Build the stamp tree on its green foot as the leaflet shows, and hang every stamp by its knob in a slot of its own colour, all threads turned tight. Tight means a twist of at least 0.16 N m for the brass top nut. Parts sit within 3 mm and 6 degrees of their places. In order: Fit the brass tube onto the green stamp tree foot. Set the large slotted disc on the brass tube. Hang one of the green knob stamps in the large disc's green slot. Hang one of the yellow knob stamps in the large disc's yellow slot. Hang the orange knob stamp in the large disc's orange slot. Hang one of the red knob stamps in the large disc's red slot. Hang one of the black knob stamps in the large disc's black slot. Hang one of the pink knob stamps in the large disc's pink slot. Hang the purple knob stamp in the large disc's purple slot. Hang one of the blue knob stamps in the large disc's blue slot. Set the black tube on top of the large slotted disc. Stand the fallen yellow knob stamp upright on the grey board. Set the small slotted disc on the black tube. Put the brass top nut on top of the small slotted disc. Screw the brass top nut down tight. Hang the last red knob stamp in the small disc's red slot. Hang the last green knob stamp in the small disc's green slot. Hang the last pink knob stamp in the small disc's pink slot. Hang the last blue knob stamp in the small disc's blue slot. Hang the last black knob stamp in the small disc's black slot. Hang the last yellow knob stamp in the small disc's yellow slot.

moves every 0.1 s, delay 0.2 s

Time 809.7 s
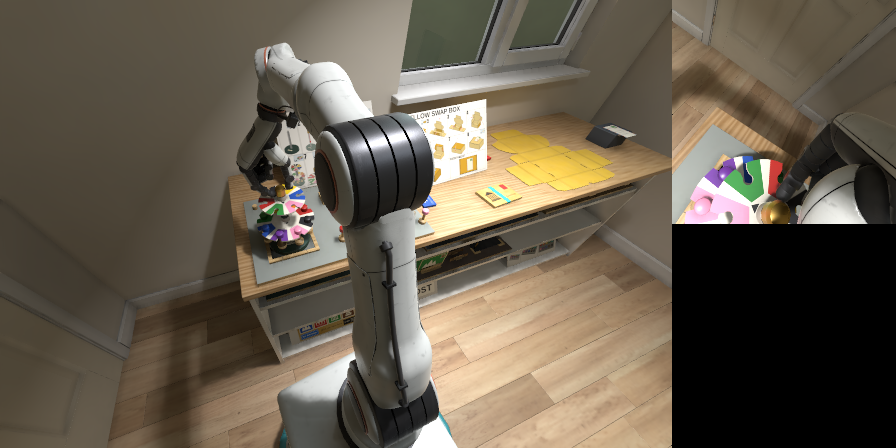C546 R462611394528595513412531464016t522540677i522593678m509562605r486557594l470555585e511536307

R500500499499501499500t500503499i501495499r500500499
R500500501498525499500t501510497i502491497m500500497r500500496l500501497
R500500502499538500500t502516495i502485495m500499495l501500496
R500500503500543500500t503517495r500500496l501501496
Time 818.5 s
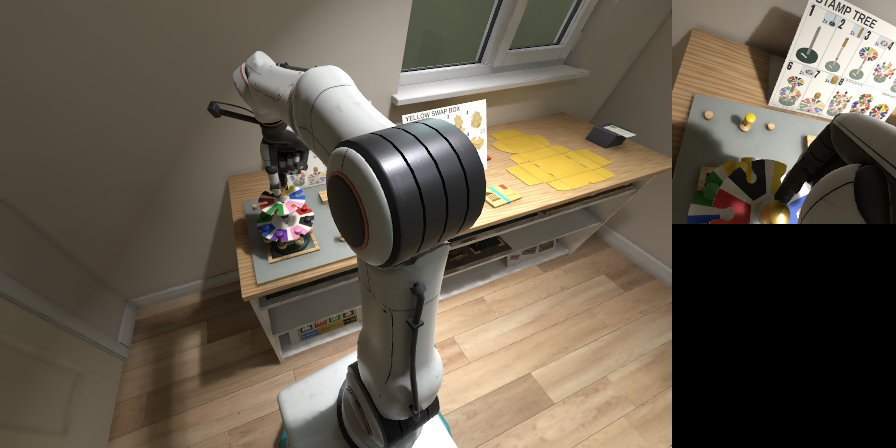C546 R463612395495595469512531594012t521543676i522589678m509564589r486560580l469560572e515531292

R503500496499556499500
R502500495499558499500
R502500495499558499500
R501500495498557500500
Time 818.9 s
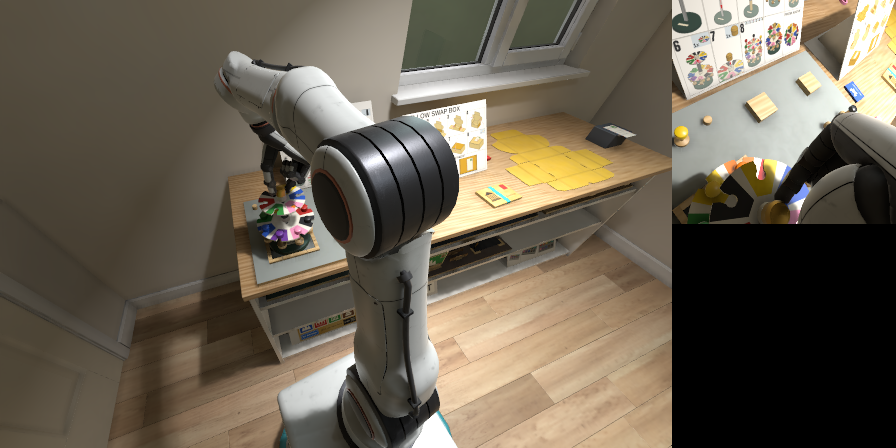C546 R463612395473595484580531552012t522543676i522589678m509564589r486560580l469560572e512532296

R500500495498558500500
R499500495498558500500
R498501495498558500500
R497501495498556501500t505509498i500493498r500501499
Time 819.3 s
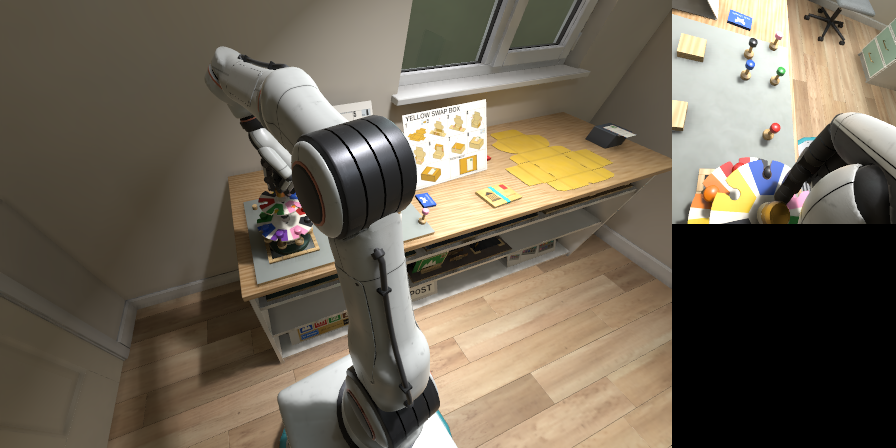C546 R463611394469595507593531482012t519543676i522589678m509564589r486560580l469560572e506536304

R496501496499548501500t501504499i500497499
R497501498499540501500t499500500i500501500r500499500
R498501498499525501500t500499500i500501500r500499500
R501501499499510501500t500498500i500501500
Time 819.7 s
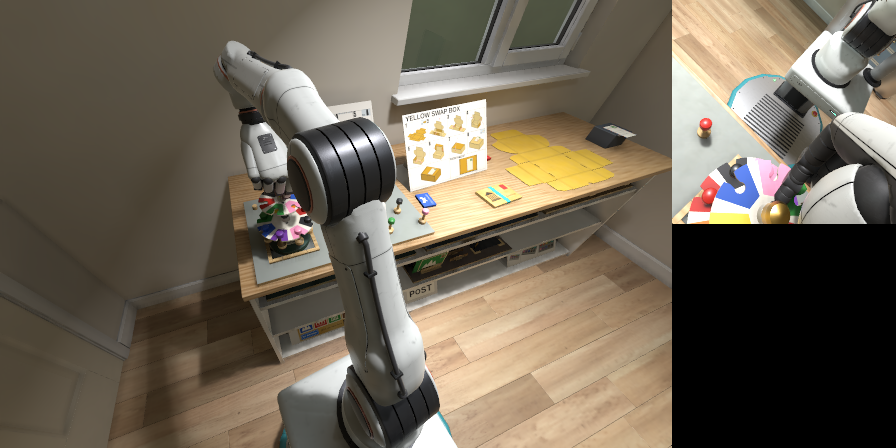C546 R463611394488595528543531415012t520543676i522589678m509564589r486561579l469560572e504540312

Rt500498500i500502500
Rt501497500i500504500
Rt501495500i499506500m500497505r500497504l501498505
Rt501496500i499504500m500496508r500498509l500498504
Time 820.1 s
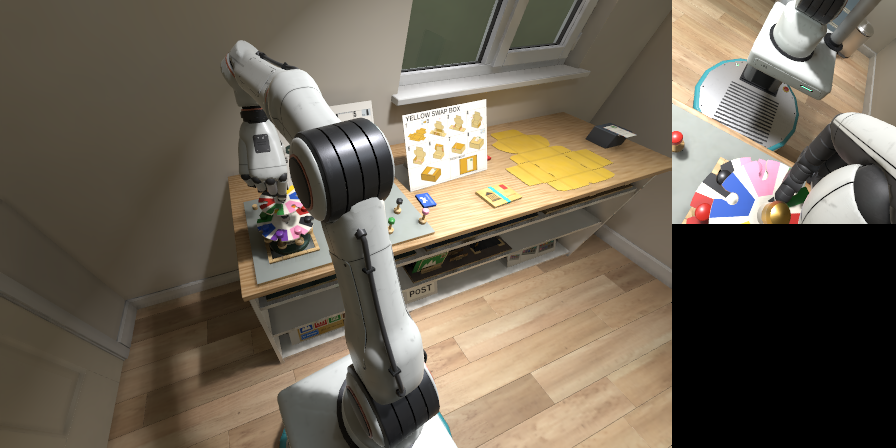C546 R463612393494595529522530407016t519540677i522591678m509564589r486560580l469560572e504540313

Rt501498500m500500508r500499507l501497508
R501499499500490500500m500500505r500499504l500499505
R502499500500476500500m500500503r500500503l500501504
R504499501500465501500m500500503r500500503l500500502
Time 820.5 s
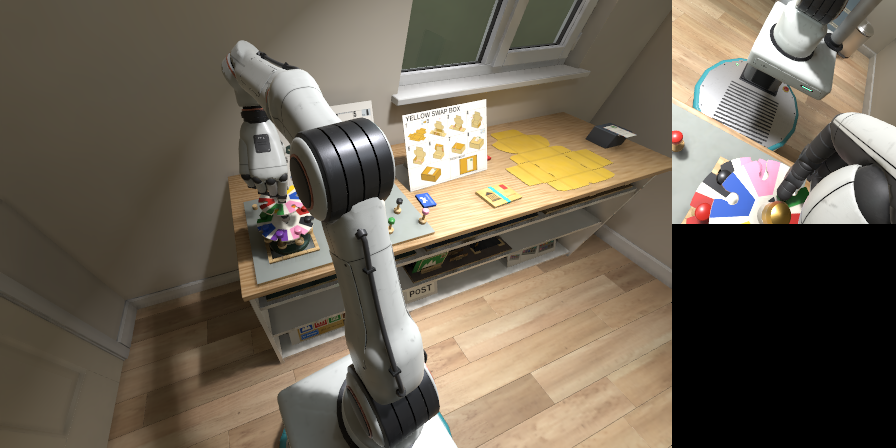C546 R463612393493595529522530407021t520536677i521597678m509561596r486558587l469557577e504540313

R505499502499456501500m500500503r500500503l501500502
R504499503497453500500m500500503r500500503
R502498504493455499500m500500503r500500503l501500502
R501498505491458498500m500500503l500499502
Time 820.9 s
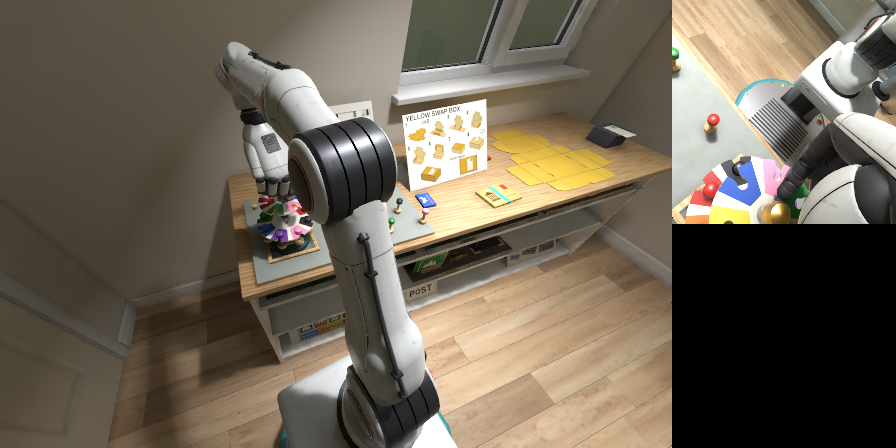C546 R463612394478595521563530429022t521536677i521597678m509561600r486557590l469557582e504539311

R499499506490456496500m500500503
R497499505490454494500m500501503l500499501
R495499504491451492500
R495499503493448490500
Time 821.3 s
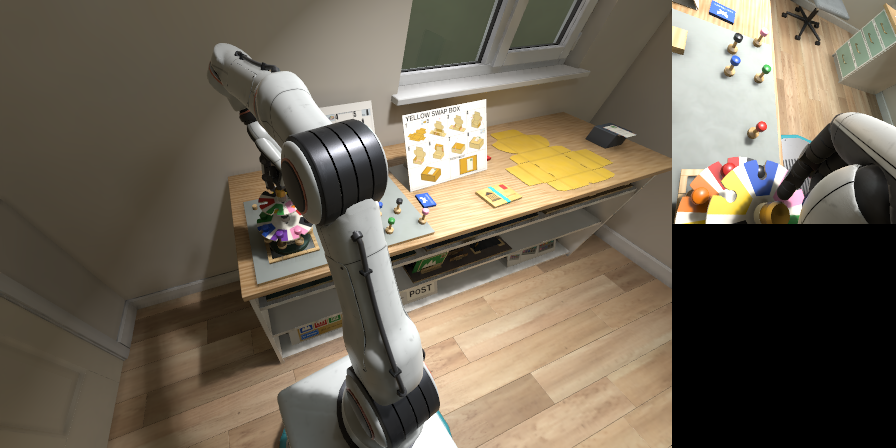C546 R463611394475597491596523482021t521536677i521597678m509561603r486557593l469556584e501541313

R493499501494445488500
R493499499497445487500
R493499497500445487500
R494498495503445488500
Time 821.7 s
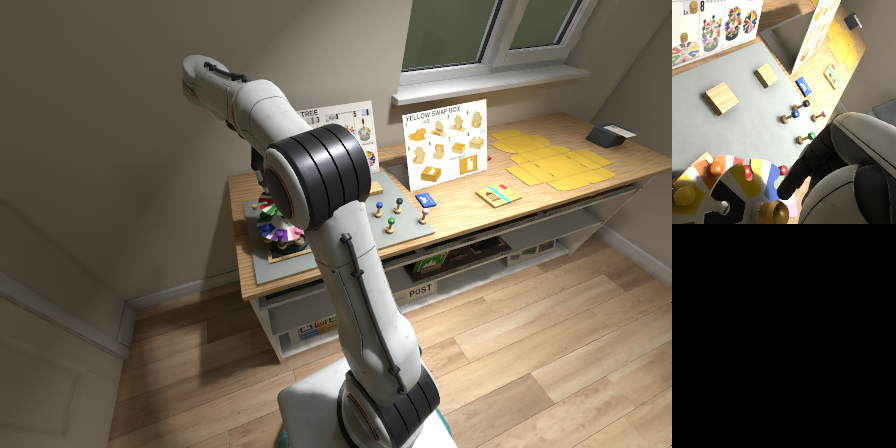C546 R463611395507595469583512554022t521536677i521597678m509562605r486557593l469556585e497541310

R495499494504451492500t500505500i500494500
R497499494503460497500
R499499495502472501500t500505500i500494500
R501499497t500504500i500494500
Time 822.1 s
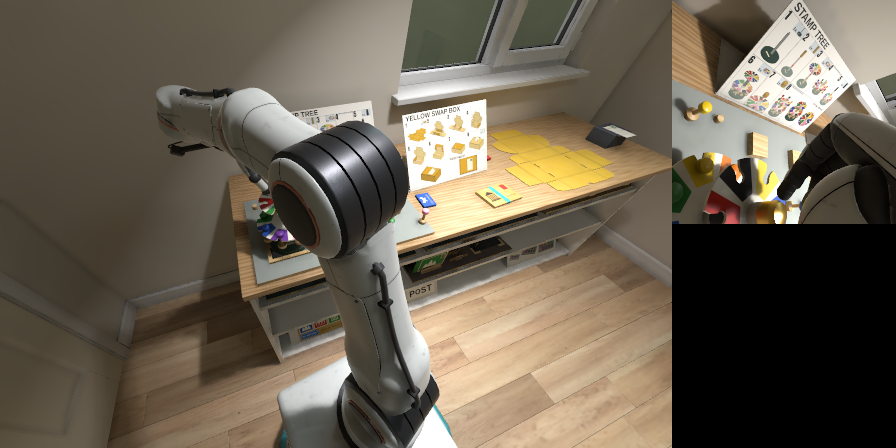C546 R462611395543590490520502598020t521537677i521596678m509562605r486557593l469556585e505534295

R501500499501500502500t500504500i500494500
R500500501500508502500t500504500i500499499
R501500501500514501500t501505499i501492498
R501500502500519500500t503516495i503481494m500500496r500500497l501500497
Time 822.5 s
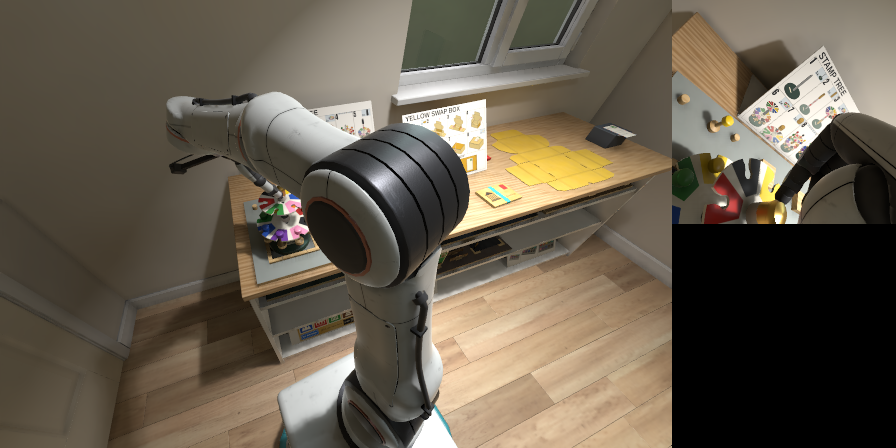C546 R462611395544590501496501600012t521542677i521590679m509562605r486557593l469556585e512531288

R501500502500522500500t504527491i505471490r500500496l501501496
R501500502500523500500t505529490i505470489m500500495r500500496
R502500501500523500500t506530490m500500495r500500496l501501496
R502500501499523499500t508530490r499500496
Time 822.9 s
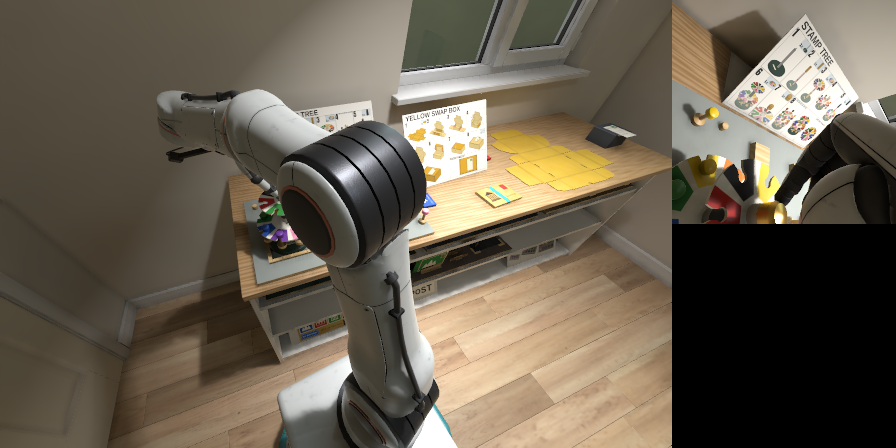C546 R462611395541591491521500598010t519543676i522588678m509562602r486557591l470556582e505533295

R503500500499523499500m500500496r499500496l501501497
R503500500499523499500t510529490m500500496r500501496l500501497
R503500499500521500500
R503500499499517500500t512529490m500500496r500501496l500501497
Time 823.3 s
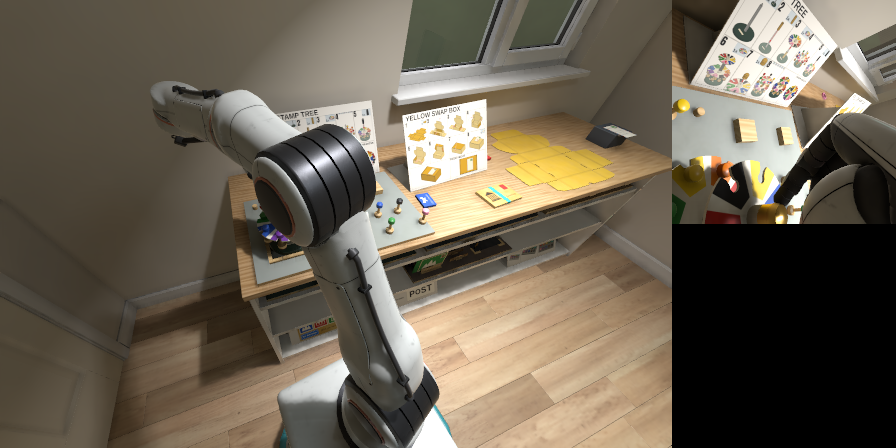C546 R462611395536591477553500585008t516544676i523586678m509562597r486557586l470557578e497539304

R502500498499512499500t513529490m500500496l500501497
hold
Rt514529490m500501497r499502498l500501498
hold
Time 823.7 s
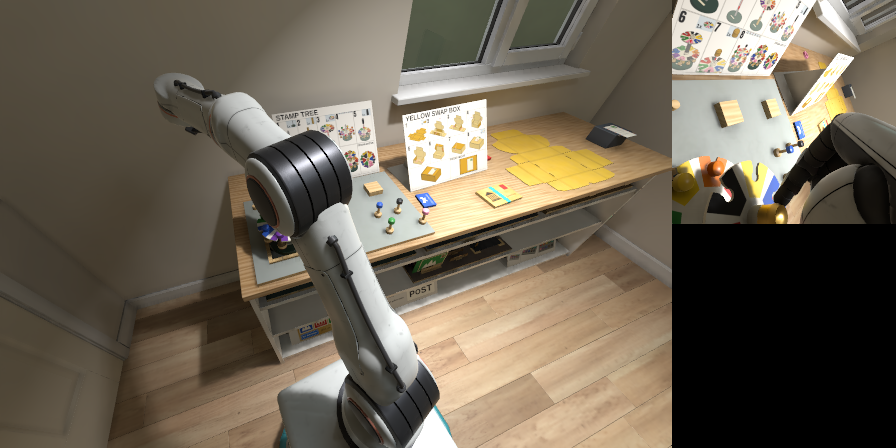C546 R462611395530590469572500570008t515545676i523586678m510562592r486558582l469559574e492544311

hold
R501500497500499500500t508515496i502486496
R501500497500496500500t499500500i500499500m500499501r500499501l500500501
Rt500499500i500501500
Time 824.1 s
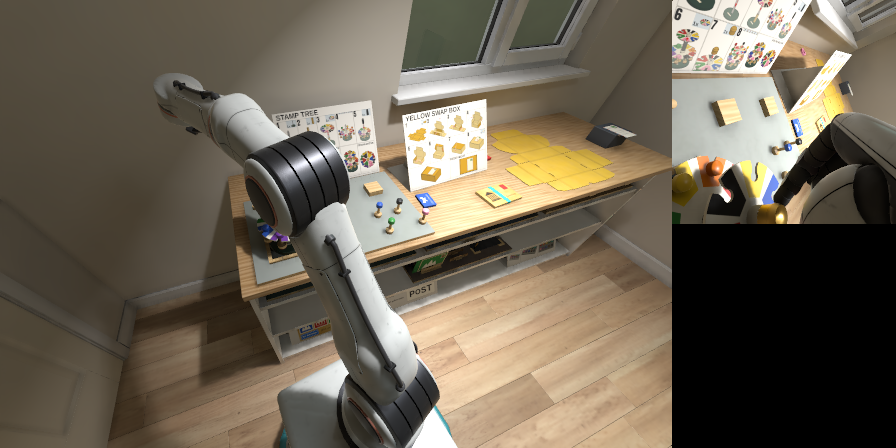C546 R462611395530590469572500569008t515545676i523586678m510563589r486560580l469560572e492544312

Rt500498500i500501500
Rt500498500i499501500
R501500498t500497500i499501499
Rt502493500i499507499m500499506r500499503l500499502
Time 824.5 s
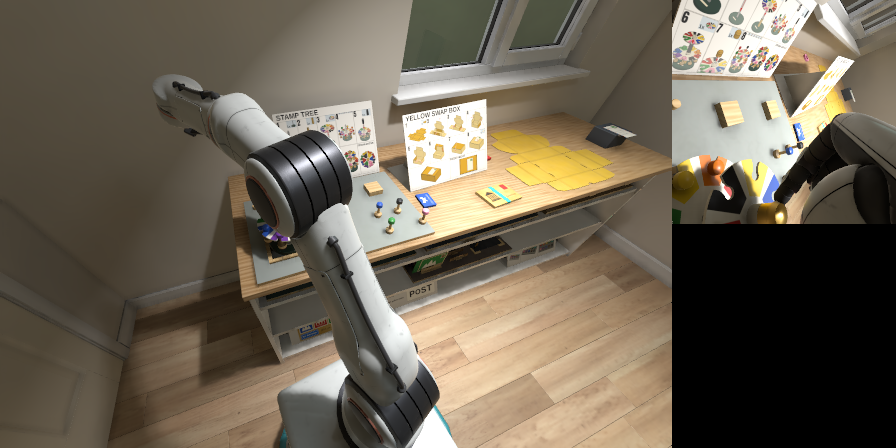C546 R462611395531590470570500572012t515543676i523590679m510562590r486559581l468560573e492543311

Rt504494500i499507499r500499505l501497506
Rt505496501i499506500m500497507l501498504
R501498500i500501501m499500508r500499508l502498507
R502493500m499501507l501499506
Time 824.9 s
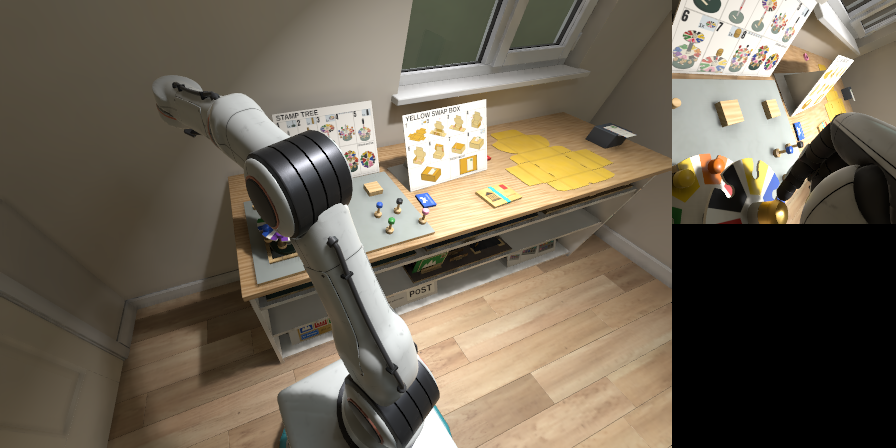C546 R462611395531590470570500572021t518537676i522597678m510561596r486558585l469557577e492543311

R503488499t501500500m499502505r500500506l501499505
R510486499t501500500m500501503r500500503
R520488499500502500500m500501503
R535493499500504500500r500500501l500500501
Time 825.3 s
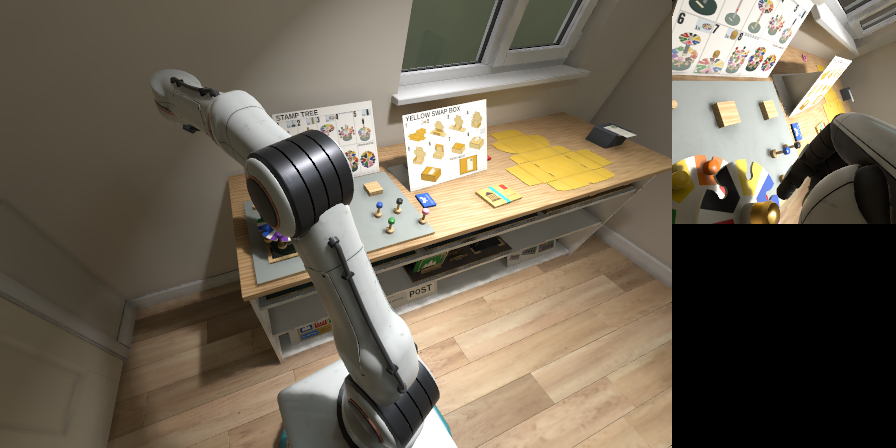C546 R463608395531590470570500572022t520536677i522597679m509561603r486557592l470556584e493543310

R545498498500505501500
R552499497500506500500
R552500497500506500500
R551506498500506500500
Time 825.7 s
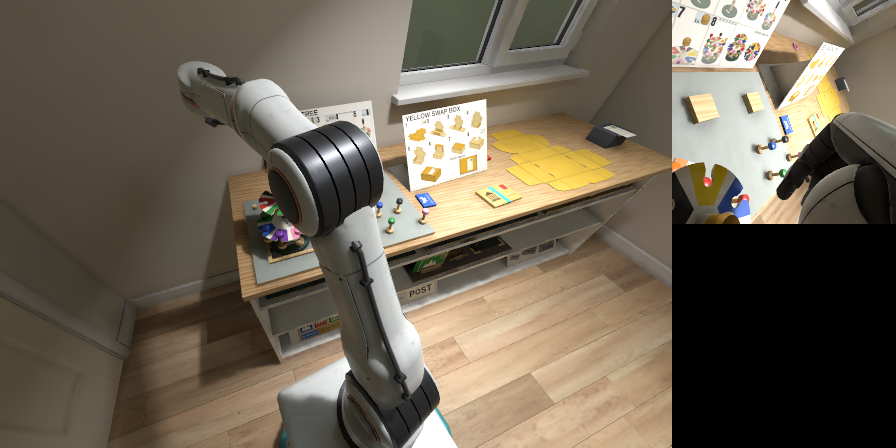C546 R478605394528591468574500567022t521536677i522597679m509562605r486557594l469556585e500539307

R549514498500507499500
R538527498500507499500
R528540498500507499500
R514546499500507499500
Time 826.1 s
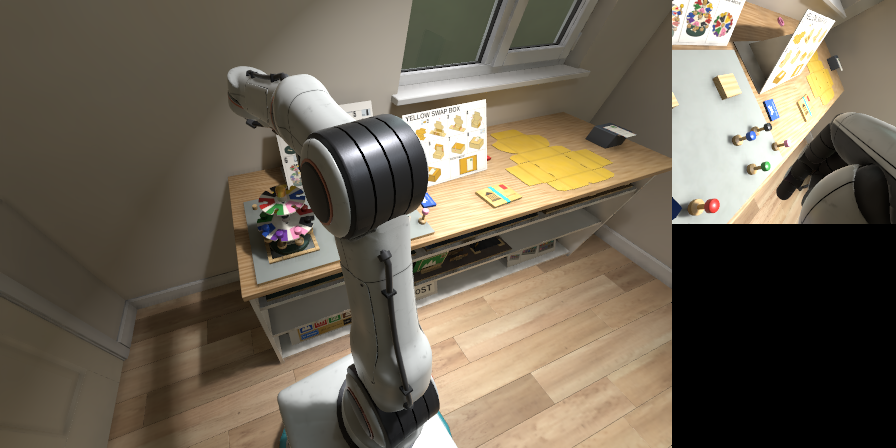C546 R499610394524591465581501559022t521536677i522597679m509562605r486557594l469556585e509535303

R506549500501506499500
R501547500501505499500
R500541499501505500500
R500530500
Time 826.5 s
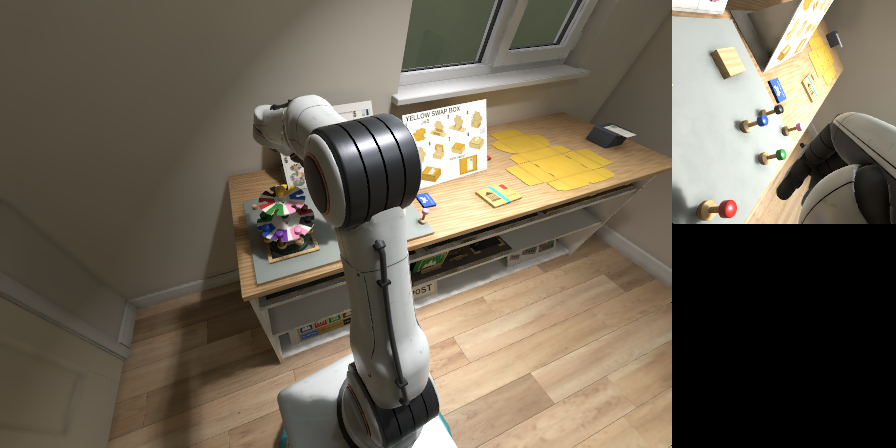C546 R505631393521590463586501551022t521536677i522597679m509562605r486557594l469556585e509536307

R501517500501502500500
R501507499
hold
hold
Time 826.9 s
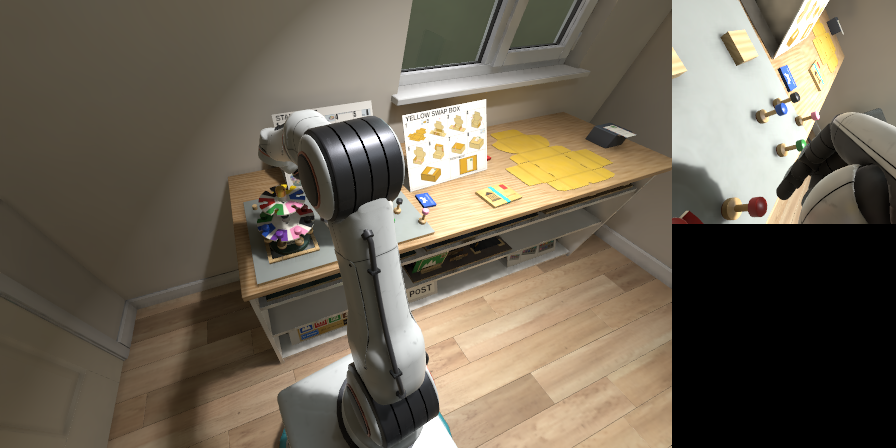C546 R505642393520590462588500547022t521536677i522597679m509562605r486557594l469556585e506539312

hold
hold
R502503500
R504507501t500503500i499495499
R506512502t500505500i499493500
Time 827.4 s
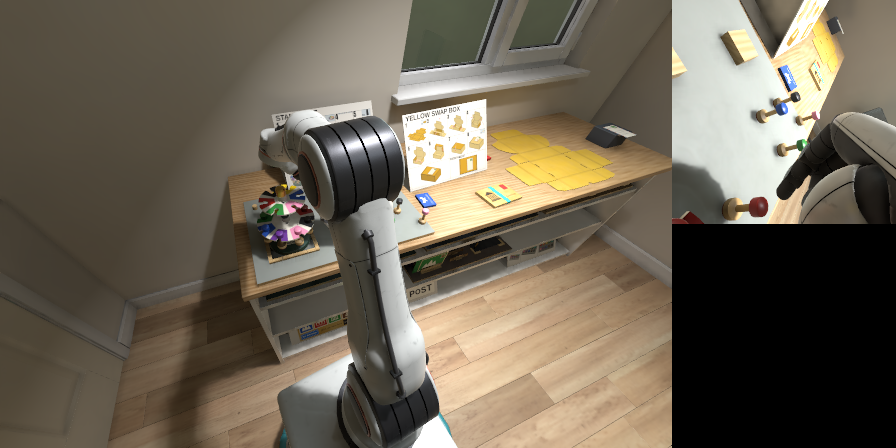C546 R505643393520591463588500547022t521536677i522597679m509562605r486557594l469556585e506539312

R507515502t500505500i500494500
R505514501500500500500t500505500i500494500
R503510500t500504500i501493500
R501504500t500504500i501493500
